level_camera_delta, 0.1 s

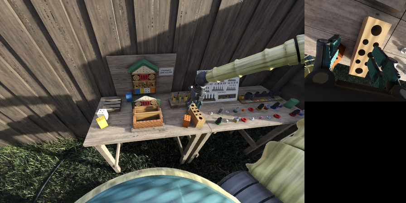R 301 540 542, -1 100 0, 99 1 15, 72. Base. Camera 669, 0 67 74, 100 0 0

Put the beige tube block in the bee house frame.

R532505494500500499500 B500500500
